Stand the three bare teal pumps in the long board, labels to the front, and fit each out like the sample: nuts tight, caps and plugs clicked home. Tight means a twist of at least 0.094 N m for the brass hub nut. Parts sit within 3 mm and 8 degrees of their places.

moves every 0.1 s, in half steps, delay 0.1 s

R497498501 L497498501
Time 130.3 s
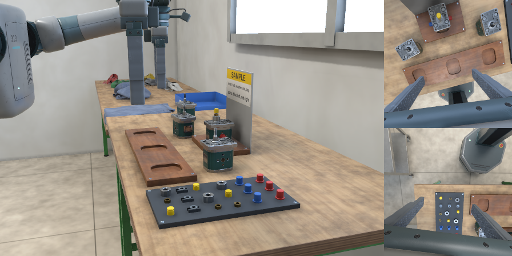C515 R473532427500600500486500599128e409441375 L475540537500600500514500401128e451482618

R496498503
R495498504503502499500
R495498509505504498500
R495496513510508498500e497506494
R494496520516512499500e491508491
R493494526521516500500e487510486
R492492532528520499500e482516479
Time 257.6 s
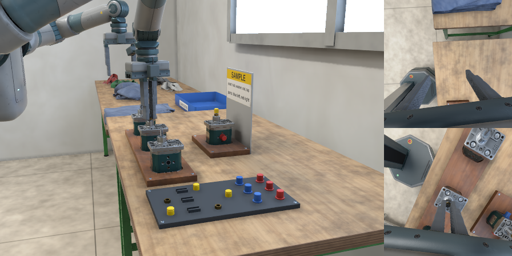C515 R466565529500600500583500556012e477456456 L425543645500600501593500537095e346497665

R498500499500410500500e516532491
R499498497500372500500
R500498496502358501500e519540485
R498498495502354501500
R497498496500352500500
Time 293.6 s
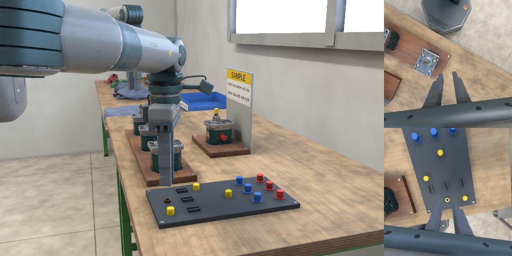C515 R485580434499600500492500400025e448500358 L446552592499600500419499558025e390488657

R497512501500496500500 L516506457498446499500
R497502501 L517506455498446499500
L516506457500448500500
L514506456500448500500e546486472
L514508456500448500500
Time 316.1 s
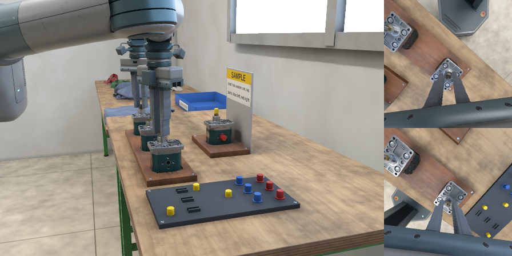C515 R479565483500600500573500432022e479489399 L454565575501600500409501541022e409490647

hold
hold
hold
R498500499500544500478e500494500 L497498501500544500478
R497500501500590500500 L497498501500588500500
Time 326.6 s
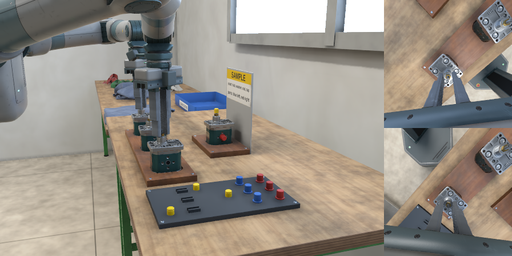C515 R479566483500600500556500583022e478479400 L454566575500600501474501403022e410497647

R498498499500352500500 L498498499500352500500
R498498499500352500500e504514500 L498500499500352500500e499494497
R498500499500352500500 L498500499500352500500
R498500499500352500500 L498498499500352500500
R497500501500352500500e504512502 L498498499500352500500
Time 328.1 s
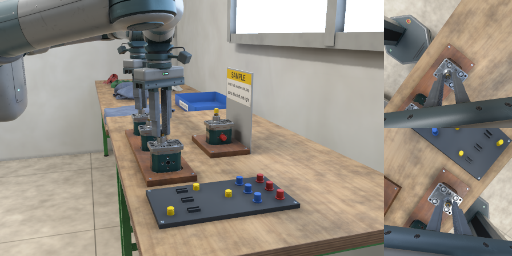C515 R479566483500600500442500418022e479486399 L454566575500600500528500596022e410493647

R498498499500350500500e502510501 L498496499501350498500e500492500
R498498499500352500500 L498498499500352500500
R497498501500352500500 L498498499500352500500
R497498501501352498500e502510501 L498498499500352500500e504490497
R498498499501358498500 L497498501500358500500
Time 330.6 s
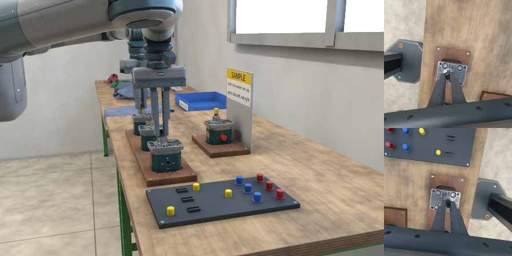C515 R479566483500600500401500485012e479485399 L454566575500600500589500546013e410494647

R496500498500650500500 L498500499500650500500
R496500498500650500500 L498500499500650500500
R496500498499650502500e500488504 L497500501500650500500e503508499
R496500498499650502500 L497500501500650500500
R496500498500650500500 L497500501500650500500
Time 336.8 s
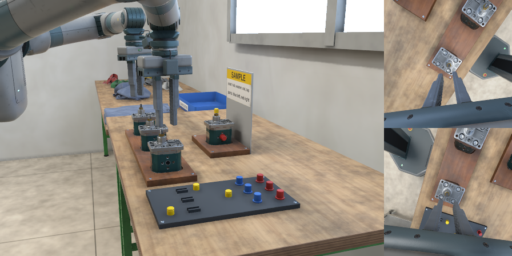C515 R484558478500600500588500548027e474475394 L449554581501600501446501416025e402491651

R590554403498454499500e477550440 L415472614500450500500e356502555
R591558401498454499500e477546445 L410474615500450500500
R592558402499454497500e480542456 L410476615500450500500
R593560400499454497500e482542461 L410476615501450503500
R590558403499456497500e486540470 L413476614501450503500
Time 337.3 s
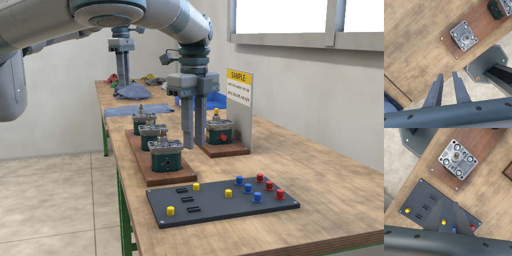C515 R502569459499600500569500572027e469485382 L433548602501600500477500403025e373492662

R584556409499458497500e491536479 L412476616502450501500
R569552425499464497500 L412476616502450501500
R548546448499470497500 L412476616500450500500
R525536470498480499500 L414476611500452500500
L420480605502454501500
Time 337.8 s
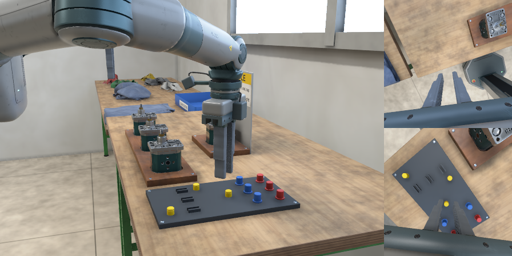C515 R518580443499600500547500588027e467492377 L417544625501600500511500401025e344497665

L435490585502460501500
R501502498501498498500 L455504555502470501500
L475512530502480501500
hold
R498500499500500500500
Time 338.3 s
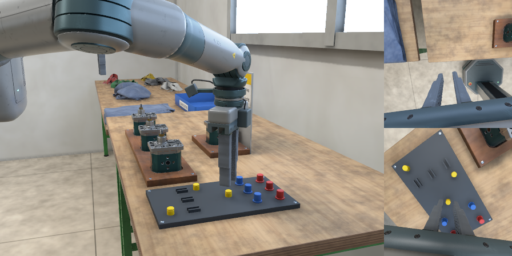C515 R519583441500600500543500590027e467494377 L405542641501600500536500407025e327502663

R498498499
hold
hold
R500506500
R501516498
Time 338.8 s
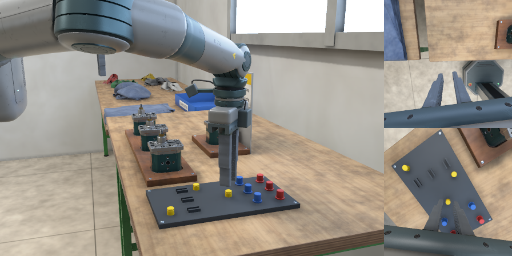C515 R519583441500600500543500590027e467494377 L405543642500600500538500407025e327502663

R501526498
R499530497
R498530499
R498528499
hold
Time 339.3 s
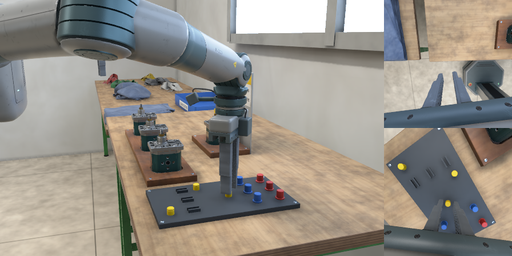C515 R520588441500600500543500590027e468496378 L405543642500600500538500407025e327502663

hold
R498502499
hold
hold
R498498499501500498473
hold
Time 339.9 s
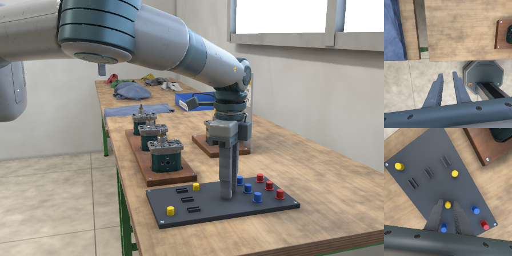C515 R519590441500600500543500590027e468497378 L405543642500600500538500407025e327502663

hold
hold
R498492499
R498480499
R496460503500494500500
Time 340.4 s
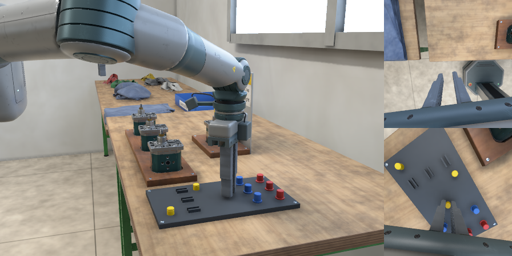C515 R519589441500600500543500590014e468497378 L405543642500600500538500407025e327502663

R494440508500484500500e500470504
R482430529500472500500
R467430562499460502500
R451440594499454502500
R440452618500450500500
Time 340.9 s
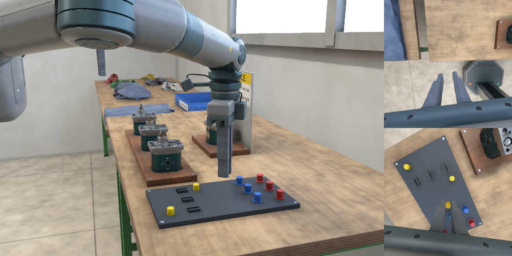C515 R517578447500600500528500596014e467492378 L405543642500600500538500407025e327502663

R432462629500448500500e544472575
R430466633500448500500e545470582
R429466634500448500500e546470592
R429468634502450501500e545474598
R430468637502450501500e543472606
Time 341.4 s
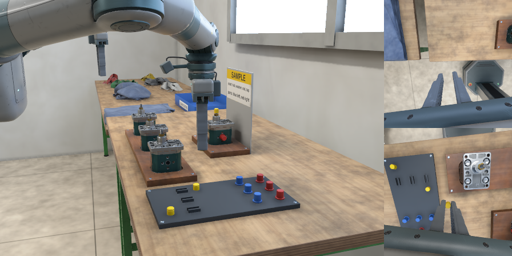C515 R504571473501600499494501600014e475486392 L405543642500600500538500407025e327502663

R429468634502450501500
R429468634502448501500
R429468634502448501500
R429468634502448501500
R429468634502448501500e521478636
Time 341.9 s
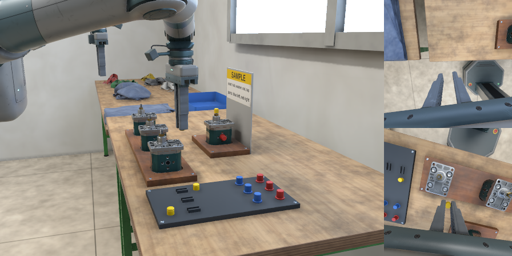C515 R491565500500600500460500592014e483481414 L405543642500600500538500407025e327502663

R429468634500450500500
R429468634500450500500
R429468634500450500500
R429468634502448501500
R429468634502448501500e488488638
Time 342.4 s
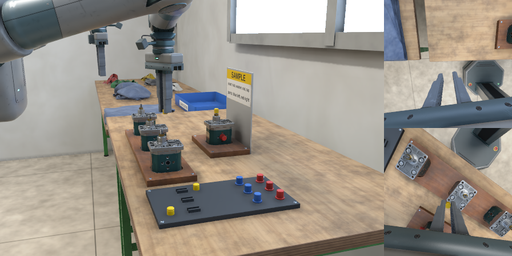C515 R478559527500600499431501572014e486477441 L405543642500600500538500407025e327502663

R429468634502448501500e480488641
R429468634503450499500
R429468634503450499500
R430470633503448499500
R432474629502448501500
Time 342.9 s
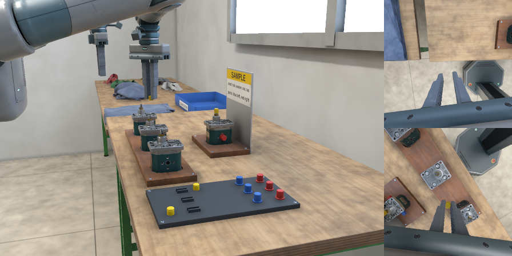C515 R464553554500600500410500544014e483475468 L405543642500600500538500407025e327502663

R439494615502448501500e456514622
R450520591502452501500
R466540561503458499500
R481550533503466499500
R493542514501478498500
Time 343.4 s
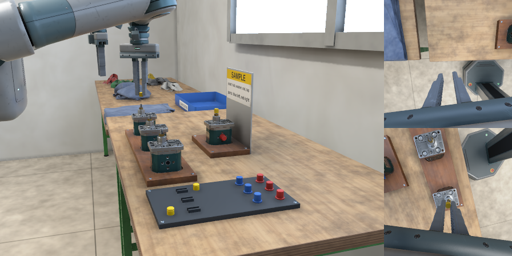C515 R454554574499600500401499513014e475478490 L405543642500600500538500407025e327502663

R495526504501488498500
hold
hold
R497500496
hold
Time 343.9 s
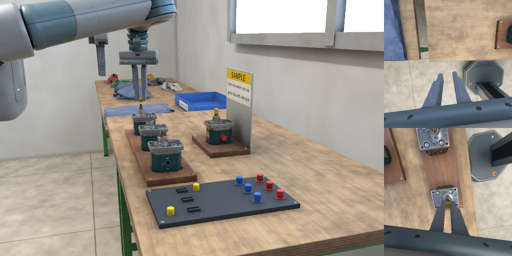C515 R454559575500600500400500505014e475482493 L405543642500600500538500407025e327502663

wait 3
R500498496
hold
hold
R498500495
R498502495
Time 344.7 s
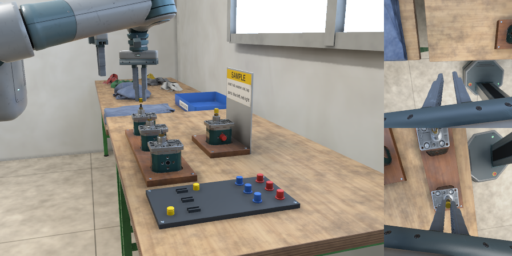C515 R454559575500600500400500505014e475482492 L405543642500600500538500407025e327502663

R498508495
R497512496
R497510496
hold
R499502497
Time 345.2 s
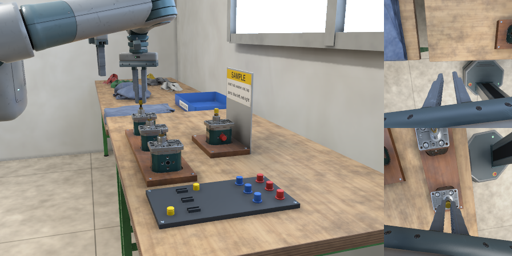C515 R454561574500600500400500505014e476483492 L405543642500600500538500407025e327502663

hold
hold
R499496497
R498492499
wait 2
R499500497
R499506497
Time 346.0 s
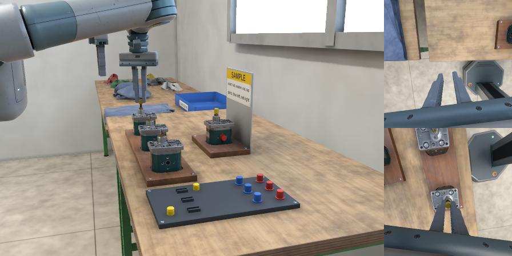C515 R454560575500600500400500505014e475483492 L405543642500600500538500407025e327502663

hold
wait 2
R499496497
R499492497
R498490499
hold
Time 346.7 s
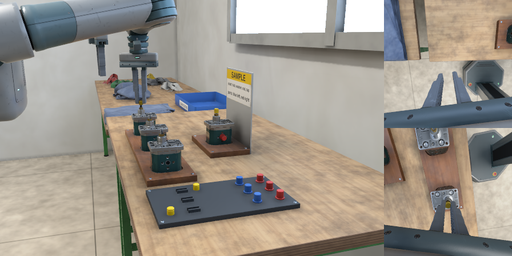C515 R454561575500600500400500505014e475483492 L405543642500600500538500407025e327502663

R496500498
R497504496
R497506496
hold
hold
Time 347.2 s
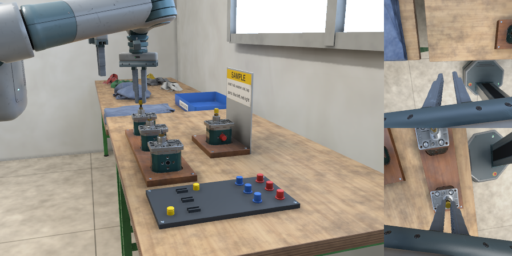C515 R454561575500600500400500505014e475483493 L405543642500600500538500407025e327502663

hold
R499504497
R499508497
R499512497
R499514497
R499514497
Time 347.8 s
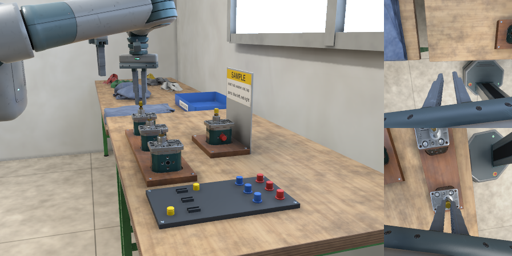C515 R454562575500600500400500505014e476484493 L405543642500600500538500407025e327502663

R497516496
R497520496
R499522497
R499524497
hold
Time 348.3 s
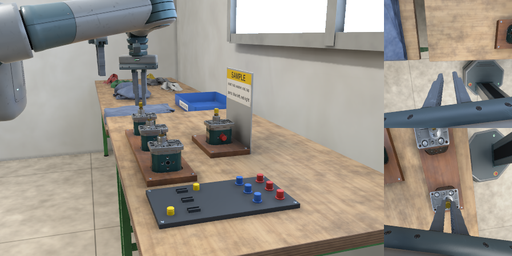C515 R454563575501600501400501505014e476485493 L405543642500600500538500407025e327502663

hold
R499522497
R499512497
R499500497e497494501
R499496497
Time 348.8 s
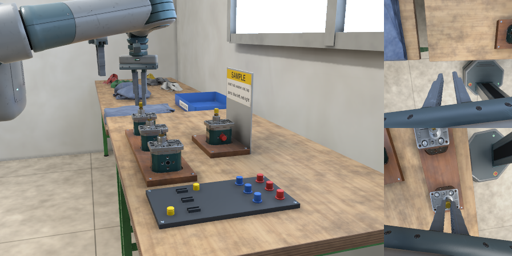C515 R454563575500600500400500505014e476485493 L405543642500600500538500407025e327502663

R499492497
R499490497
hold
hold
R497490496500500500513
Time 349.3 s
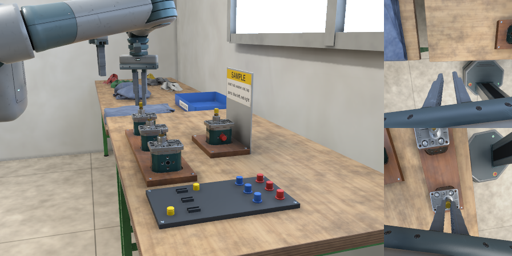C515 R454563575500600500400500505014e475484493 L405543642500600500538500407025e327502663

hold
R497492496
hold
R499498497500498500500
R501480494500492500500
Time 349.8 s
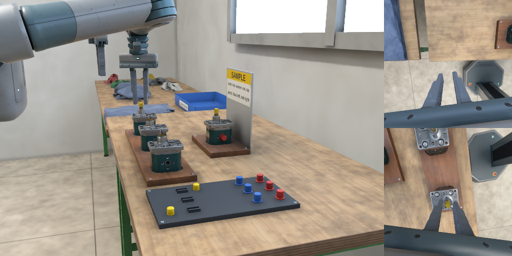C515 R454562575500600500400500505027e475483493 L405543642500600500538500407025e327502663

R504460484500484500500
R513450457500472500500
R526452425500464500500
R538470393500458500500e540490403
R547484373502456501500e546496379
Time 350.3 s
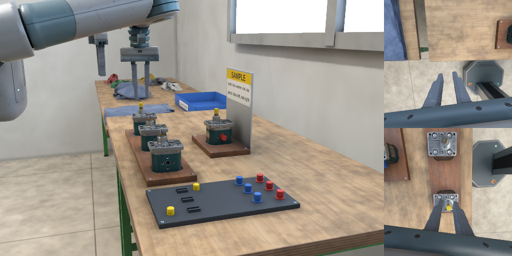C515 R456555568500600500400500490027e477480488 L405543642500600500538500407025e327502663

R550496362500454500500e544504369
R551502360500454500500e539508362
R552504358500454500500
R552504358498456499500
R552504358498456499500
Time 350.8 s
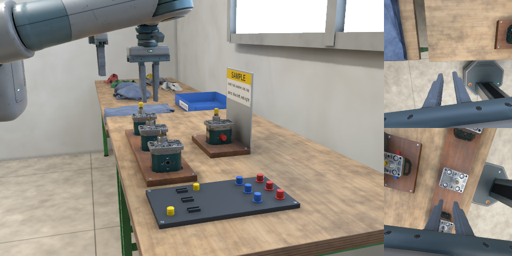C515 R466555542500600501408500460027e486480461 L405543642500600500538500407025e327502663

R552506358497456501500
R550506357499456502500e501520356
R553506356499456502500e492518356
R553504356498454499500
R553504356498454499500
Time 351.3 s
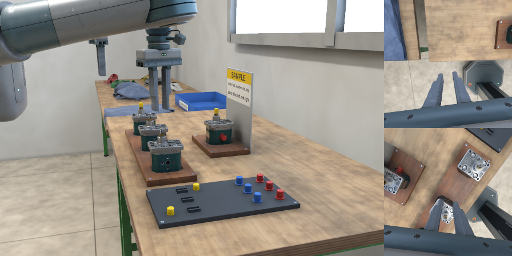C515 R477556514499600501424500435027e487484432 L405543642500600500538500407025e327502663

R552504358498454499500
R552504358500456500500
R552504358500456500500e456522368
R550506357500456500500e449516374
R550504357498454499500
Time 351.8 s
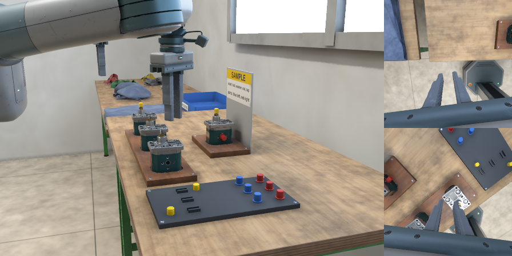C515 R488557487499600501448500415027e481489404 L405543642500600500538500407025e327502663

R552506358498454499500
R552510358498454499500
R551520364498454499500
R543546385500452500500
R531574412500450500500
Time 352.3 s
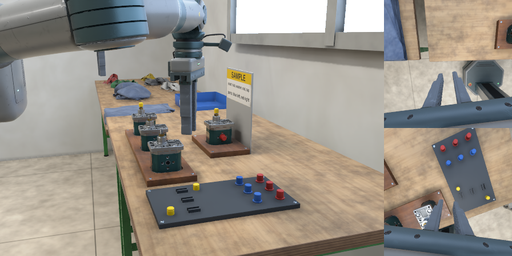C515 R498559460499600500476500403027e470493382 L405543642500600500538500407025e327502663

R517600446498452499500e480544469
R508610472499458497500e494542490
R503598490499468497500
R499576497501476498500
R498544499
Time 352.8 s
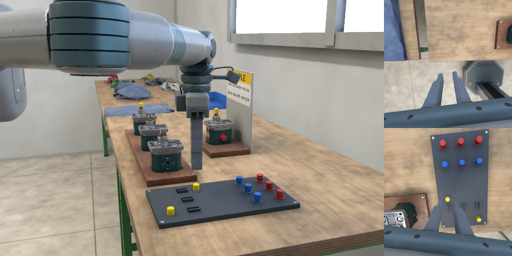C515 R502578451499600500505500400027e465502375 L405543642500600500538500407025e327502663

hold
hold
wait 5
R497500501
hold
hold
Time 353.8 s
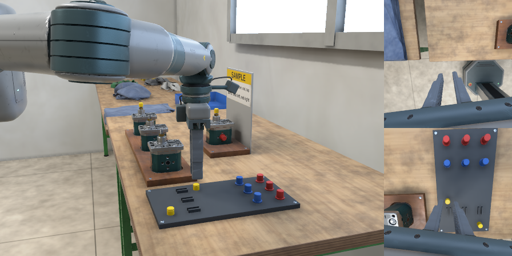C515 R501582451500600500509500400027e465504374 L405543642500600500538500407025e327502663

R498498499
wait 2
R498508499
R498518499
R496528498500498500500
R498530499
R496532498
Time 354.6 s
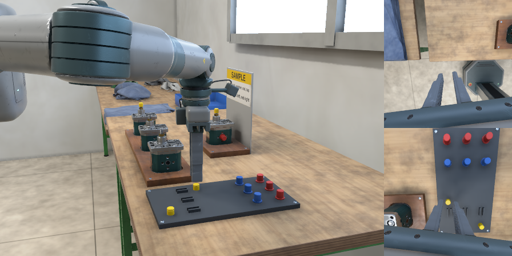C515 R501585451500600500510500400027e465506375 L405543642500600500538500407025e327502663

R498530499
R498520499
hold
hold
hold
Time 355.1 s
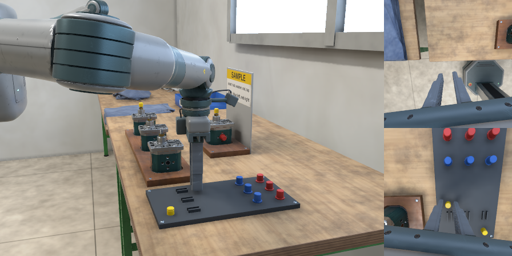C515 R501590451500600500510500401027e466508375 L405543642500600500538500407025e327502663

hold
R499500497500500500473
hold
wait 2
R496492498
R498480499
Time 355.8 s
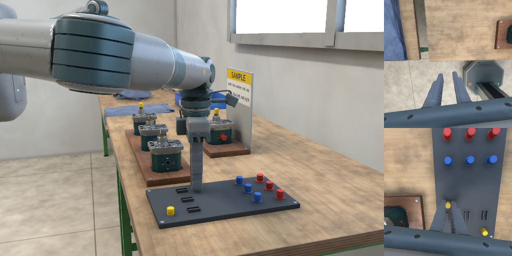C515 R501590451500600500510500401014e466508375 L405543642500600500538500407025e327502663

R498458499
R498432499500498500500
R495404504500494500500e500458500
R492380511500490500500e503444506
R480378537500488500500
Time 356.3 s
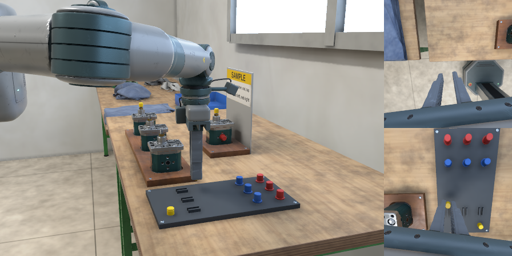C515 R501581451500600500511500401014e465504375 L405543642500600500538500407025e327502663

R465396570500488500500
R452424604500488500500
R442452623499488502500
R438468635499488502500e565472609
R434476637500488500500e563470621
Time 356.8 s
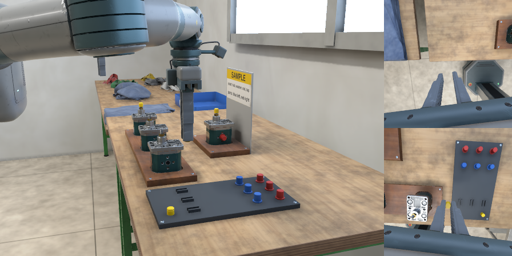C515 R495562465500600500519500402014e471495384 L405543642500600500538500407025e327502663

R433478639500490500500
R432478638502490501500
R433478639502490501500
R433478639502488501500
R433478639502488501500e534480647
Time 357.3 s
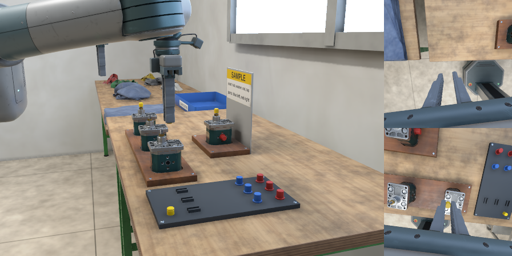C515 R483558493500600499526499404014e483490408 L405543642500600500538500407025e327502663

R433480639502488501500e524476651
R436484634502490501500
R440492627503490499500
R451508601503490499500
R465526567
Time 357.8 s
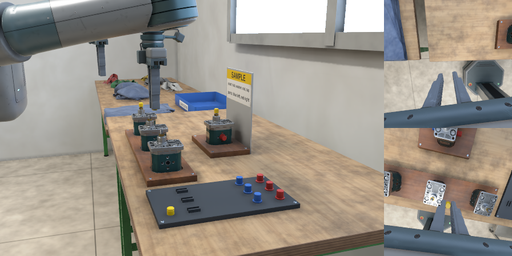C515 R471555520500600499534499406014e488486437 L405543642500600500538500407025e327502663

R482530534502494501500
R492522511
R497510501500498500500
hold
R496500498
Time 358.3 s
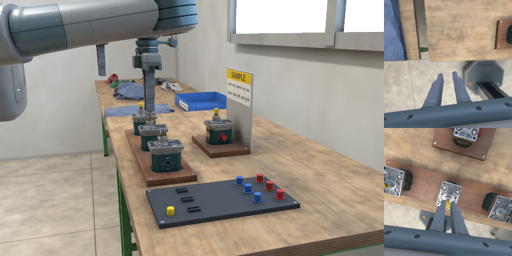C515 R467559529499600500537500407014e489489447 L405543642500600500538500407025e327502663

hold
hold
R499500497
R499504497
R499510497
R497514496
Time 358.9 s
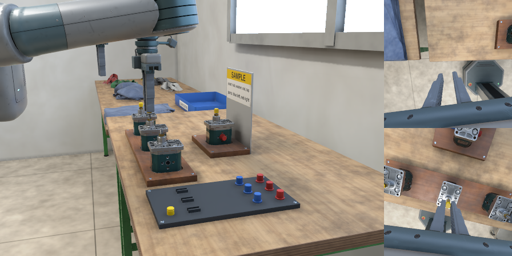C515 R466559529500600499537500407014e489489447 L405543642500600500538500407025e327502663

R497512496
hold
hold
hold
hold
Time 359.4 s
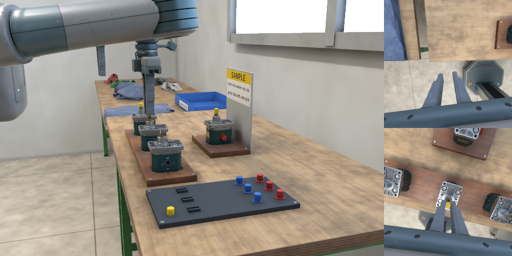C515 R466562529500600499537500407014e489490447 L405543642500600500538500407025e327502663

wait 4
R498498495
hold
hold
R499498497
hold
hold
R499504497
R499508497
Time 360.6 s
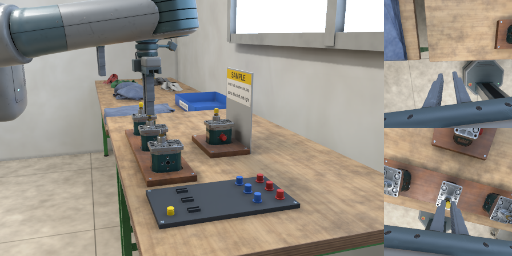C515 R466562529500600499537500407014e489490447 L405543642500600500538500407025e327502663

R497512496
R497514496
R497514496
R497518496
R499522497
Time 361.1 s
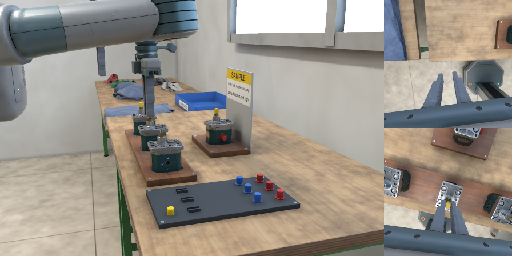C515 R466563529500600500537500407014e489491447 L405543642500600500538500407025e327502663

R499524497
R499526497
hold
R497526496
R497524496
